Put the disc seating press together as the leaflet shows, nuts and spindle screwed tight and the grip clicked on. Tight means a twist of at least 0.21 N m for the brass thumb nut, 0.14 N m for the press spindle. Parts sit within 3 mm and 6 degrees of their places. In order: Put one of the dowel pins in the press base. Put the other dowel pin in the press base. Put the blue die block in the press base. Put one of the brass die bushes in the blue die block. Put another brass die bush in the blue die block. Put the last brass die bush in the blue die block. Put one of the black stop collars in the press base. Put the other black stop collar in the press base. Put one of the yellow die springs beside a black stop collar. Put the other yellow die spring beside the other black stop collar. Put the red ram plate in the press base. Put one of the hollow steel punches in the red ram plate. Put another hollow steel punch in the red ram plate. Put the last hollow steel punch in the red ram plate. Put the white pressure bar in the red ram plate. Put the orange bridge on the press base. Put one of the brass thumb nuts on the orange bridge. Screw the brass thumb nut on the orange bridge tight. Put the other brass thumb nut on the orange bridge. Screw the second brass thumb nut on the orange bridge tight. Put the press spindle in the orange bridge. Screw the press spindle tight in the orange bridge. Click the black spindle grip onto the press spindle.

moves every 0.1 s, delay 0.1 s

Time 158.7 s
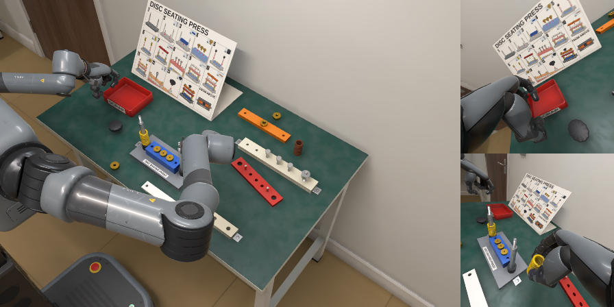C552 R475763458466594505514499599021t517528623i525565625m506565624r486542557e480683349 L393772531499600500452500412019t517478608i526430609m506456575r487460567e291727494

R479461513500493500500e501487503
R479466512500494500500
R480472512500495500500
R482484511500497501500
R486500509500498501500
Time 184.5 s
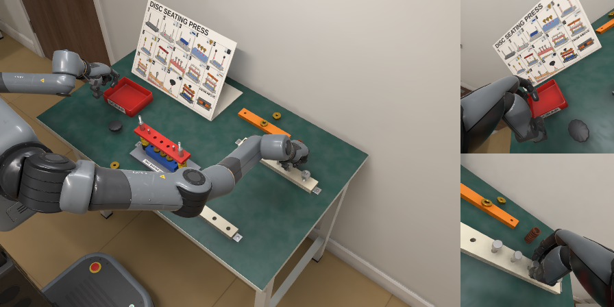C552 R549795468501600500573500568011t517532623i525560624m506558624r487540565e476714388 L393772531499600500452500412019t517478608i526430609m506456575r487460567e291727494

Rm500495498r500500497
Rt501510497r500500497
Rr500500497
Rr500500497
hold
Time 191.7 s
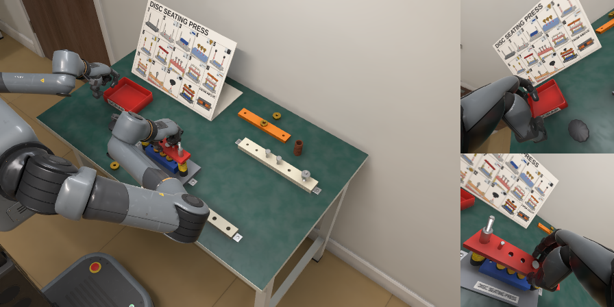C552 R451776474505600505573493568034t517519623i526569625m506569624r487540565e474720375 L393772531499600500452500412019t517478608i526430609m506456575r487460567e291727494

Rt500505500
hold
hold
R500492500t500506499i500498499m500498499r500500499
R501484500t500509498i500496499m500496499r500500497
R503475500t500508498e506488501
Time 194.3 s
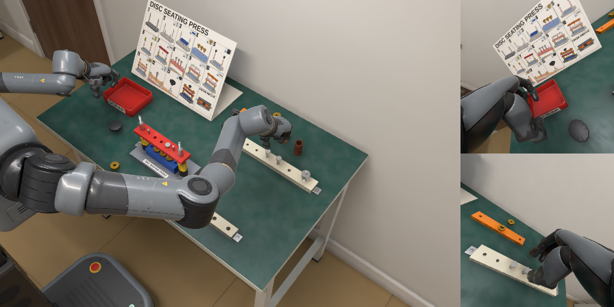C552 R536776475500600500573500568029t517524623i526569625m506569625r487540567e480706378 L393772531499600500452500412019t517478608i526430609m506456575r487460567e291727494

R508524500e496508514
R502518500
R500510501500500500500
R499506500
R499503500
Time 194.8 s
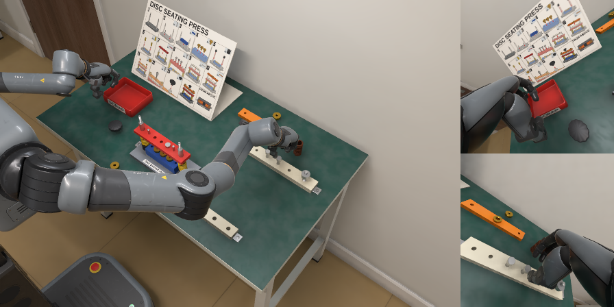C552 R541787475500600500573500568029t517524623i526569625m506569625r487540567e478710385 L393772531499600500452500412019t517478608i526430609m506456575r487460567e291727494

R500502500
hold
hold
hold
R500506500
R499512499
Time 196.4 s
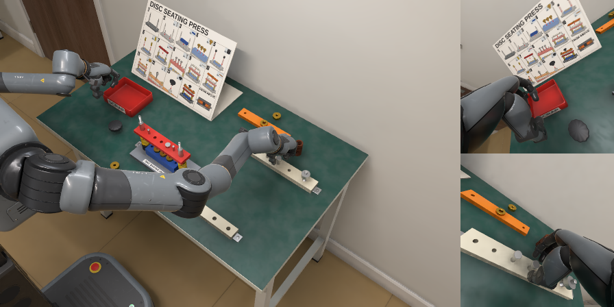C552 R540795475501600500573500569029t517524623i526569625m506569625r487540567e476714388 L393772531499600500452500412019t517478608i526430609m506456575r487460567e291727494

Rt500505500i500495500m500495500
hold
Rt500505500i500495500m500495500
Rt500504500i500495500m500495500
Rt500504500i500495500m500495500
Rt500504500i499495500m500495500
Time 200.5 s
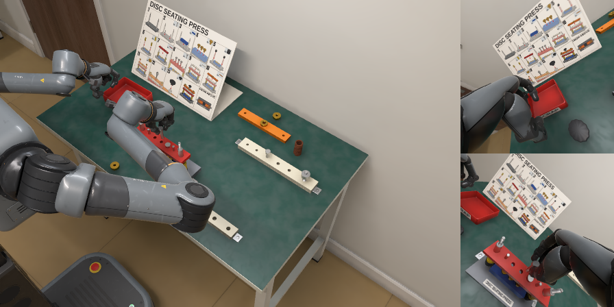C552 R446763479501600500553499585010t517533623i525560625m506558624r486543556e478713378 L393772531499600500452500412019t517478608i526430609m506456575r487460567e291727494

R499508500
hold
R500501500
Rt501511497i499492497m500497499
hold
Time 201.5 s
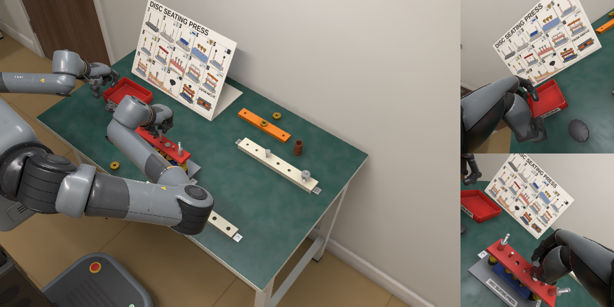C552 R445766479499600502553499585010t517533623i525559625m506559624r486543556e477715377 L393772531499600500452500412019t517478608i526430609m506456575r487460567e291727494

R500503500
R500504500
R500505500
R500504500
R500503500
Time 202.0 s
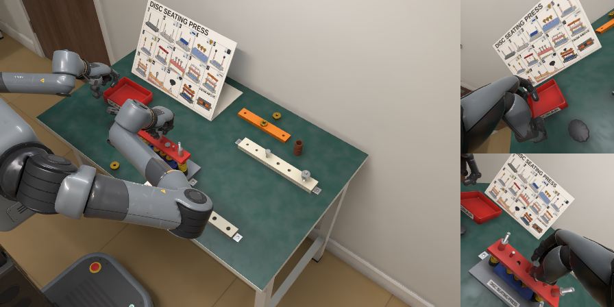C552 R445768479498600503553498585010t517533623i525559625m506559624r486543556e477716376 L393772531499600500452500412019t517478608i526430609m506456575r487460567e291727494

hold
hold
hold
R500506500499500499500
R500512500498500498500
R499514500
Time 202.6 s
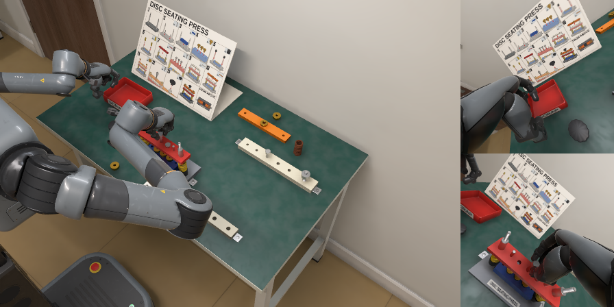C552 R445770479499600503553498585010t517533623i525559625m506559624r486543556e476716376 L393772531499600500452500412019t517478608i526430609m506456575r487460567e291727494

R499513500
R500510500e500501501
R500505500
R500502500
R500502500
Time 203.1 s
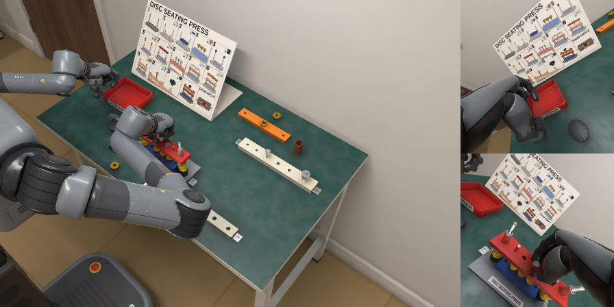C552 R445775479500600502553499585010t516533623i525559624m506559624r486543556e475718377 L393772531499600500452500412019t517478608i526430609m506456575r487460567e291727494

hold
hold
Rt501505499i500496499m500498500
Rt501500500i500499500m500499500
Rt500499500i500501500m500501500
Rt500498500i500501500m500502500
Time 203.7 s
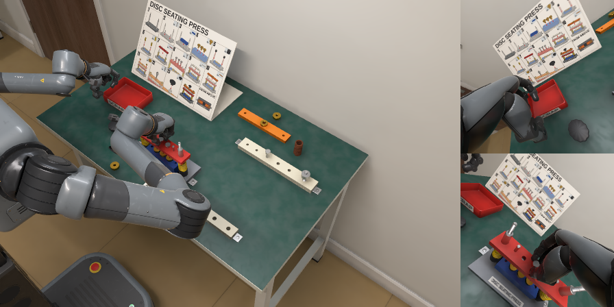C552 R445775479500600502553499585012t517532623i525560625m506559625r486543556e475718377 L393772531499600500452500412019t517478608i526430609m506456575r487460567e291727494

Rt500498500i500502500m500503500
Rt500497500i500503500m500503500
Rt500491500i501509499m500510499r500498504
Rt500489500i501510499r500497506
Rt500489500m500506500r500498507
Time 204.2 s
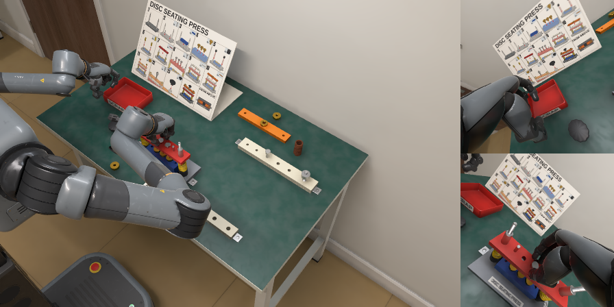C552 R445776479500600502553499585023t517528623i525567624m506567624r487542559e475718377 L393772531499600500452500412019t517478608i526430609m506456575r487460567e291727494

Rt500494501i500502501m500501501r500499506
R500501500t500501500i500500501r500500504
Rt500504500i500498500m500501501
Rr500500501
Ri500499500r500500501
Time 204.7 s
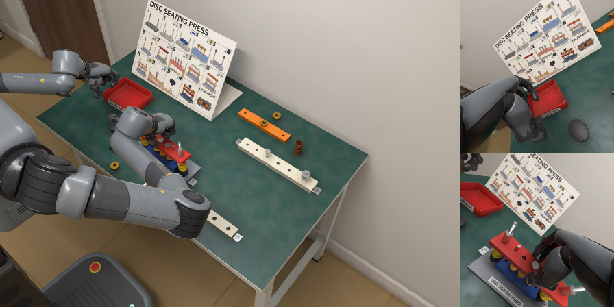C552 R445776479500600502553498585030t517523623i526570624m506569624r487540566e475718377 L393772531499600500452500412019t517478608i526430609m506456575r487460567e291727494

hold
R500498500m500502501
R500491500
R505483500
R512479500m500499500
R524481500
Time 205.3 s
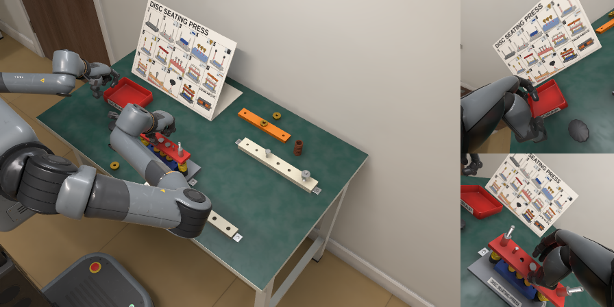C552 R446772479500600502553498585030t517523623i526570625m506570625r487540567e476717377 L393772531499600500452500412019t517478608i526430609m506456575r487460567e291727494

R536487500
R545494501
R549499501e506482489
R549503501
R549505501
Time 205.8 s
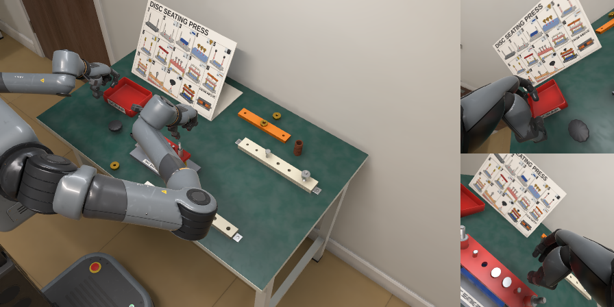C552 R469767480500600501553499585030t517523623i526570625m506569625r487540567e480706371 L393772531499600500452500412019t517478608i526430609m506456575r487460567e291727494

R549507501500500499500
R548509500
R548510500
R548511501500500500500
R548512501
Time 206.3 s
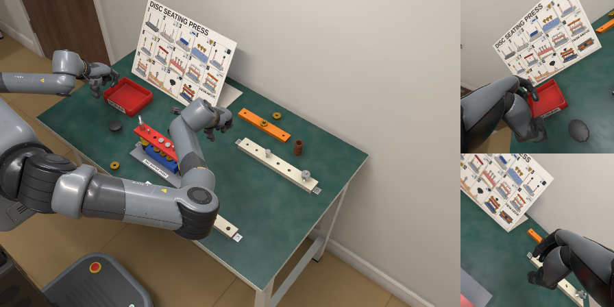C552 R492771481500600501552499585030t517523623i526570625m506569625r487540567e481704370 L393772531499600500452500412019t517478608i526430609m506456575r487460567e291727494

R548512501
R546513501e501498515
R544514500
R541514500500501499500
R535515501
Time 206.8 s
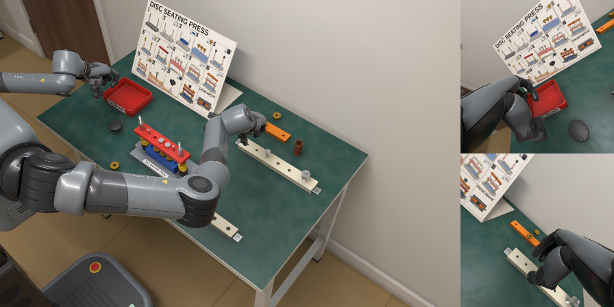C552 R520779481500600500552500585030t517523623i526570625m506569625r487540567e481704379 L393772531499600500452500412019t517478608i526430609m506456575r487460567e291727494

R527515501500500499500
R520515500
R512514500
R505511500
R502507500
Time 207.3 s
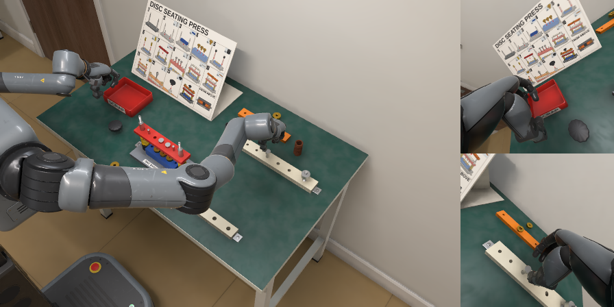C552 R532786482500600500552500585030t517523623i526570625m506569625r487540567e479708387 L393772531499600500452500412019t517478608i526430609m506456575r487460567e291727494

R500504500
hold
hold
hold
hold
R499506499
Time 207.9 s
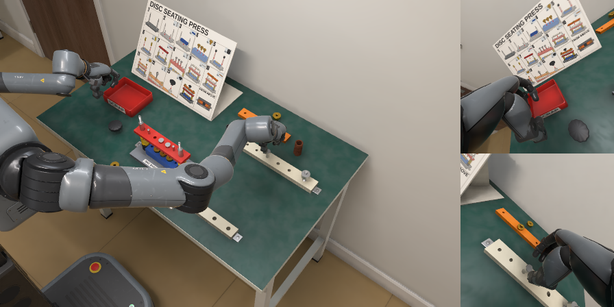C552 R532788482501600500552500585030t517523623i526570625m506569625r487540567e478708388 L393772531499600500452500412019t517478608i526430609m506456575r487460567e291727494

R499512499
R499515500
R500513500
R500509500
R500504500
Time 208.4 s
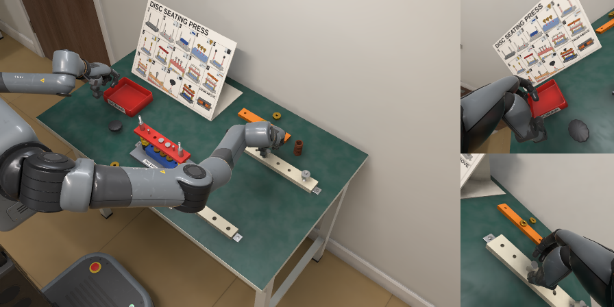C552 R532794482501600500552500585030t517523623i526570625m506569625r487540567e477711390 L393772531499600500452500412019t517478608i526430609m506456575r487460567e291727494

R500502500
R500502499
hold
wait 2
Rt500504500i500495500m500494500
hold
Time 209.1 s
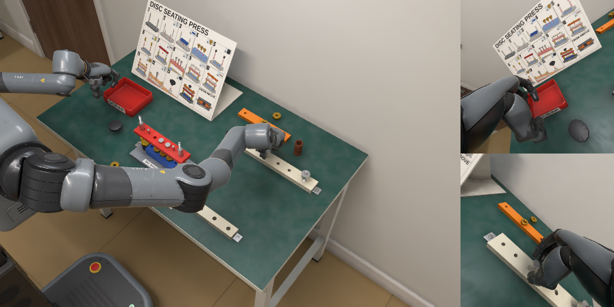C552 R532795482501600500552500585030t517523623i526570625m506569625r487540567e476712390 L393772531499600500452500412019t517478608i526430609m506456575r487460567e291727494

Rt500504500i500495500m500494499
Rt500504500i500495500m500494499
Ri500495500m500495500
Rt500504500i499495500m500496500
Rt500504500i499495500m500495500
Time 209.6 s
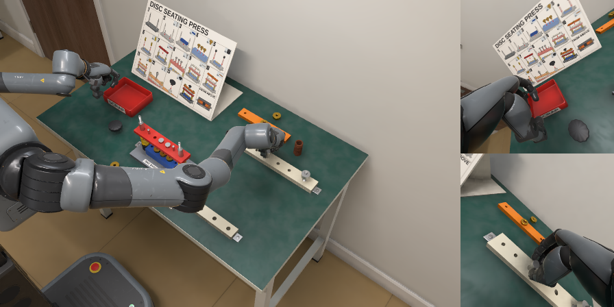C552 R532795482501600500552500585015t517529623i525562625m506560624r487540567e476712390 L393772531499600500452500412019t517478608i526430609m506456575r487460567e291727494

Rt500499500i500498500m500495500
R500500500t500502499i500498499m500499499
Rt501508498i500496498m500499498r500500499
Rt501511497m500499498r500500497
Rt501509498m500498499
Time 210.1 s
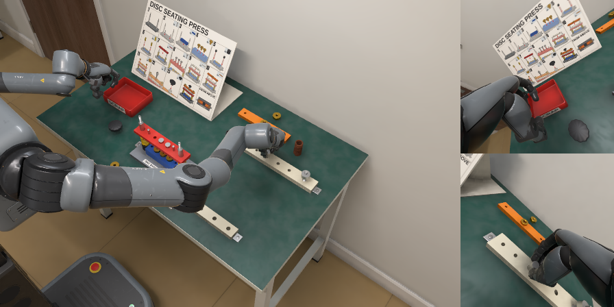C552 R532795482501600500552500585012t517530623i525559625m506557624r487540567e476712390 L393772531499600500452500412019t517478608i526430609m506456575r487460567e291727494

Ri500495499m500497499r500500497
Rr500500497
Rr500500497
Rt501508498m500496498r500500497
Rr500500497
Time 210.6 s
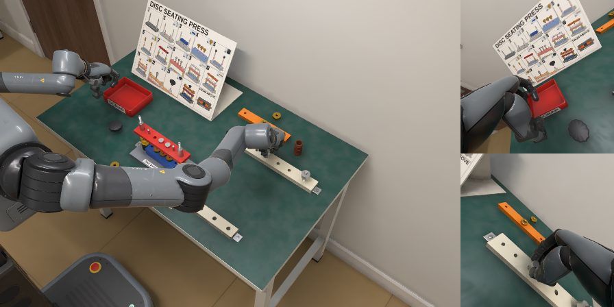C552 R532795482501600500552500585011t517532623i525559625m506558624r487540561e476712390 L393772531499600500452500412019t517478608i526430609m506456575r487460567e291727494

R500495500t501509498i500494498
R500488500r500501498
R496480500
R487475500r500501499
R475473500t501510497r500501499e508486477
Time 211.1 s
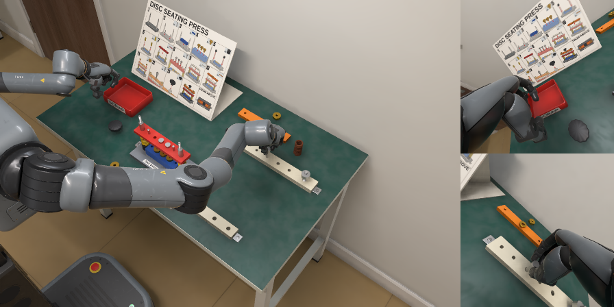C552 R531790482501600500552499585010t517532623i525559625m506557624r487541558e478710388 L393772531499600500452500412019t517478608i526430609m506456575r487460567e291727494

R463474501t501511497i499493498r500501499e507487477
R455477501r500501499
R451479501
R450479502m500496498
R450481502
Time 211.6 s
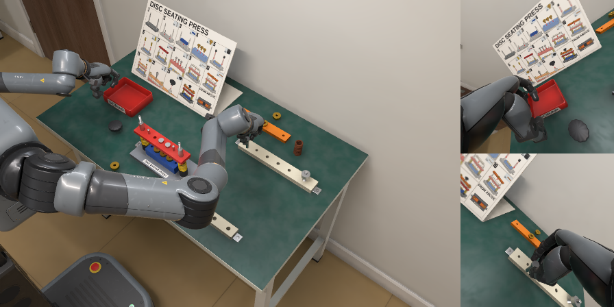C552 R509776482502600501553499585010t516532623i525559625m506557624r486543556e481705374 L393772531499600500452500412019t517478608i526430609m506456575r487460567e291727494

R450481502
R450481501499500501500
R449482502e501497501
R449483502e501498505
R449484502
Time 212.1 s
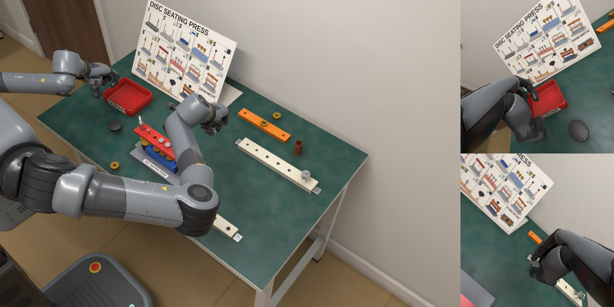C552 R484767482501600500553499585010t516532623i525559625m506557624r486543556e481704372 L393772531499600500452500412019t517478608i526430609m506456575r487460567e291727494

R449485502
R449487502
R449491502
R452495502
R456500502e495510520
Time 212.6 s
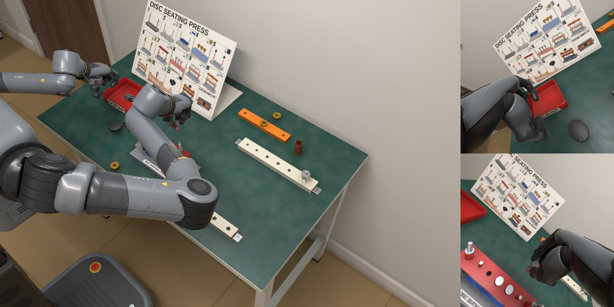C552 R454759483501600501553499585010t516532623i525559625m506557624r486543556e479709380 L393772531499600500452500412019t517478608i526430609m506456575r487460567e291727494

R465507501e495509517
R476512501
R485514500
R494512499
R499508500
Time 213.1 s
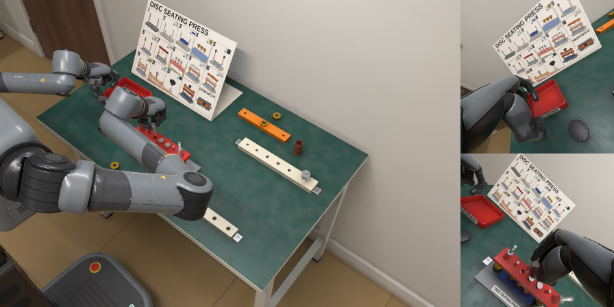C552 R439764483501600500553499585010t516532623i525559625m506557624r486543556e476714386 L393772531499600500452500412019t517478608i526430609m506456575r487460567e291727494

R500505500
R500502500
hold
hold
R501502501501500502500
R502504501501500504500
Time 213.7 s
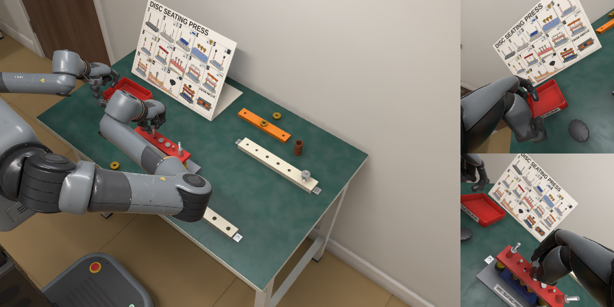C552 R439766483500600500553499585010t516532623i525559625m506557624r486543556e476715385 L393772531499600500452500412019t517478608i526430609m506456575r487460567e291727494

R502504501
R500504501
R499504500500500501500t502511497i499493497m500497499
R500504500
R501503500
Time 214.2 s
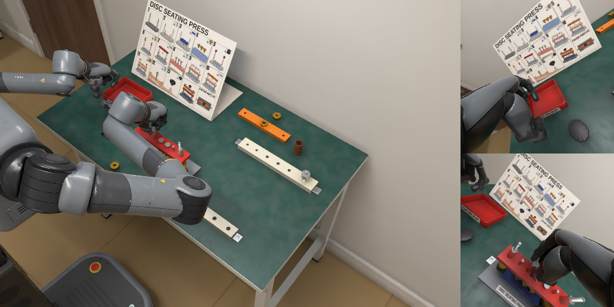C552 R440768484496600501553501585010t516532623i525559625m506557624r486543556e476716384 L393772531499600500452500412019t517478608i526430609m506456575r487460567e291727494

R500503500
hold
hold
hold
R500505500
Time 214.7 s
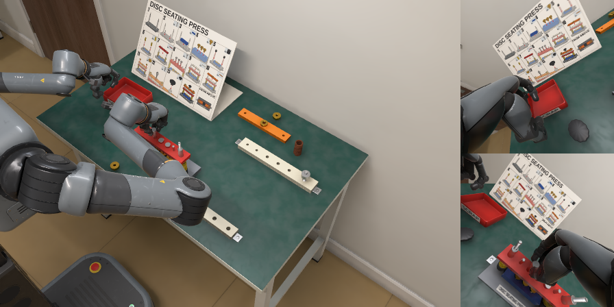C552 R440769484496600501553501585010t516532623i525559625m506557624r486543556e476716384 L393772531499600500452500412019t517478608i526430609m506456575r487460567e291727494

R500511500499499499500
R500513500
R500512500
R500509500
R500505500
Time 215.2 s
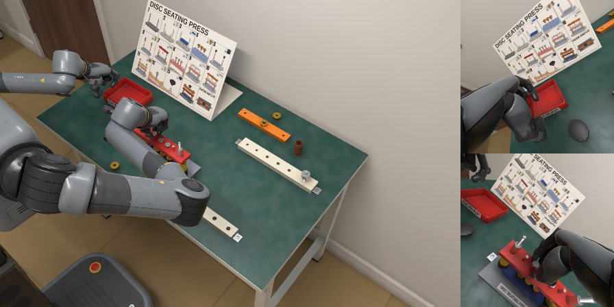C552 R440774484497600500552502585010t516532623i525559625m506557624r486543556e475718384 L393772531499600500452500412019t517478608i526430609m506456575r487460567e291727494

R500503500
hold
hold
Rt501505499i500496499m500498500
Rt500499500i500499500m500499500
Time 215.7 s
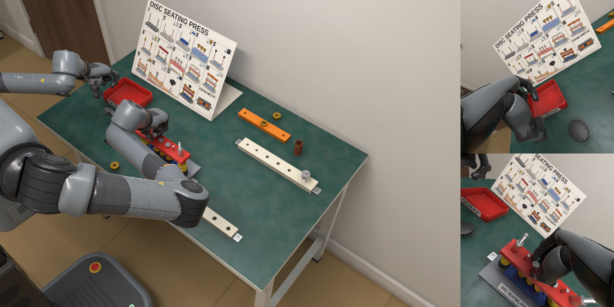C552 R440776484497600500552501585010t516531623i525559625m506557624r486543556e474719384 L393772531499600500452500412019t517478608i526430609m506456575r487460567e291727494

Ri500501500m500501500
Rt500499500i500502500m500502500
Rt500499500i500503500m500503500
Rt500498500i500504500m500504500
Rt500492500i501511500m500512500r500499504
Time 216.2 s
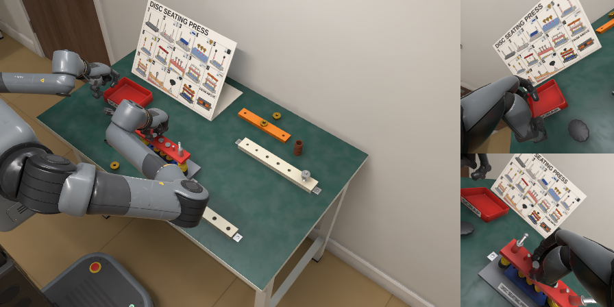C552 R440776484497600500552501585015t516529623i525561624m506560624r486543556e474719384 L393772531499600500452500412019t517478608i526430609m506456575r487460567e291727494

Rt501491500i501512500m500513500r500499505
Ri501511500m500512500r500499505
Rt501500500r500499505
Rt500503500i500501500m500501501r500499505
R500500500i500497500m500496501
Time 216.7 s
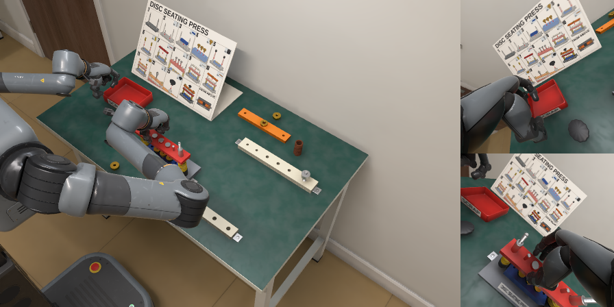C552 R440776484497600500552502585036t517522624i526574624m506574624r487541564e474719384 L393772531499600500452500412019t517478608i526430609m506456575r487460567e291727494

Ri500496500
Rm500497500r500500501
Ri500501501
R500497500m500500499
R500490499t500497500i500504500m500502500
R500483496t500494500i500504500m500505500e505490499
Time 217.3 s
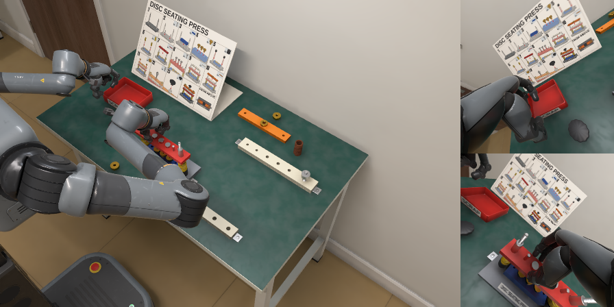C552 R440775484497600500552502585031t517524624i526572625m506570625r487541567e474719384 L393772531499600500452500412019t517478608i526430609m506456575r487460567e291727494

R501478491500501500500t500494500i500504500m500506500
R501481481t500496500m500504500
R501490467500502499500
R502501457500503499500
R502511455500503499500
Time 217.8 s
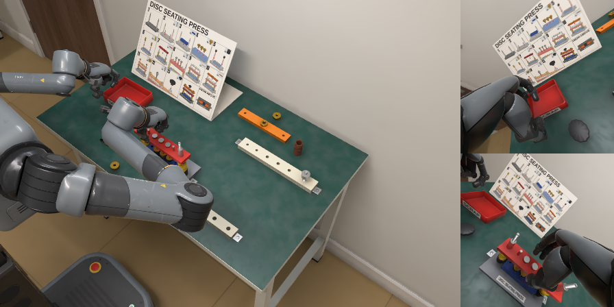C552 R441767473498600501554501584043t517518624i526576625m506576625r487541567e477714372 L393773531499600500452500412019t517478608i526430609m506456575r487460567e291727494

R502519456499503499500e498495461
R502523459499503499500
R502528464500503499500
R501533469500503500500
R501535477500503500500
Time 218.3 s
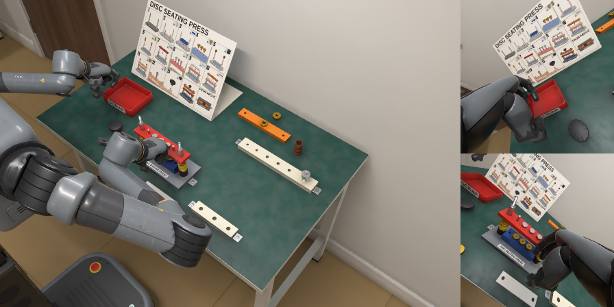C552 R442779451500600501559500581043t517518624i526576625m506576625r487541567e474713353 L393772531499600500452500412019t517478608i526430609m506456575r487460567e291727494

R501533485500502499500
R500529492e495509498
R500525497500501500500
R501518499
R500512499
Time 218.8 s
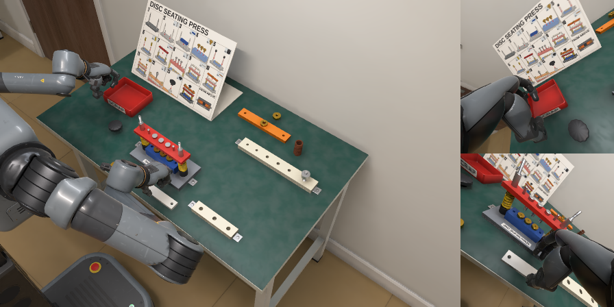C552 R443795445501600501561499579043t517518624i526576625m506576625r487541567e471718351 L393772531499600500452500412019t517478608i526430609m506456575r487460567e291727494

R500507499
R500504500
hold
hold
hold
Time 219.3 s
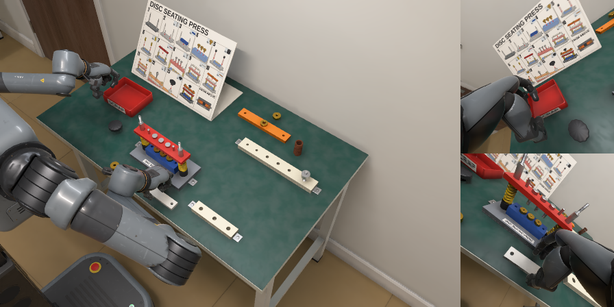C552 R443798445500600501561499579043t517518624i526576625m506576625r487541567e471720351 L393772531499600500452500412019t517478608i526430609m506456575r487460567e291727494

R500506500500501500500
R500512501500501499500
R499515501
R500514500
R500509500
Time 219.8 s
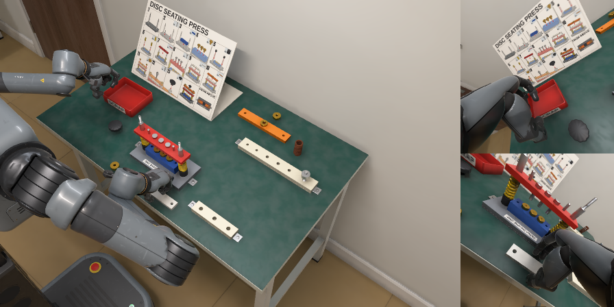C552 R443803445501600501562499579043t517518624i526576625m506576625r487541567e469722352 L393772531499600500452500412019t517478608i526430609m506456575r487460567e291727494

R500504500
R500502500
hold
R500502499
Rt500499500
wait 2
Rt500505500i499494500m500495500
hold
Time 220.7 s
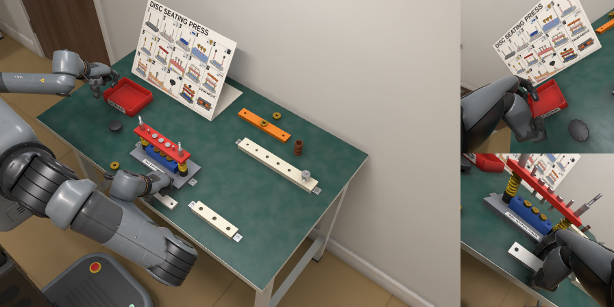C552 R442804445501600501562499579042t517518623i526575625m506575625r487541567e469723352 L393772531499600500452500412019t517478608i526430609m506456575r487460567e291727494

Ri499494500m500495500
Rt500505500i499493500m500495500
R501502500i499493500m500495500
Rt500505500i499492499m500495500
Rt500505500i499492499m500495500
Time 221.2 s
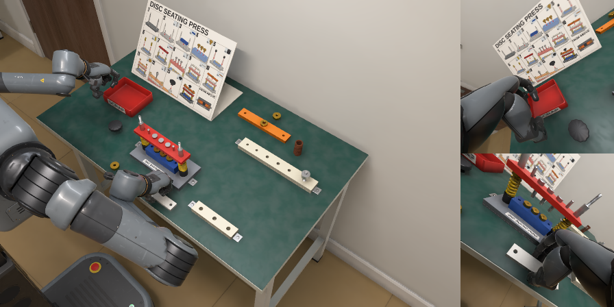C552 R443804446501600501562499579029t516522624i525566625m506567625r487541567e469723352 L393772531499600500452500412019t517478608i526430609m506456575r487460567e291727494

Rt501501500i500497499m500495500
Rt501504499i500497499m500498499
Rt501512498i499493498m500496498r500500498
Rt502520495i499490497m500493496r500500497
Rt502522495i499489497m500492497r500500497
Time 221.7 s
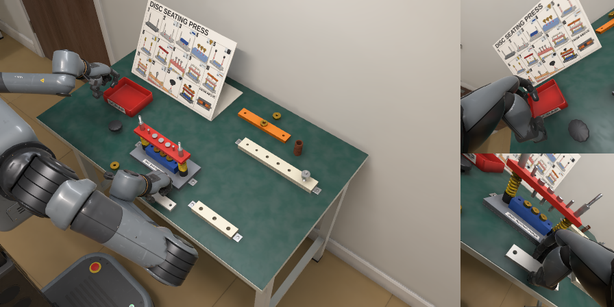C552 R442804445501600501562499579026t516522624i525564625m506565624r487541565e469723352 L393772531499600500452500412019t517478608i526430609m506456575r487460567e291727494

Rt502522494i499489497m500492497r500500497
Rr500500497
Rr500500497
Rm500491497r500500497
hold
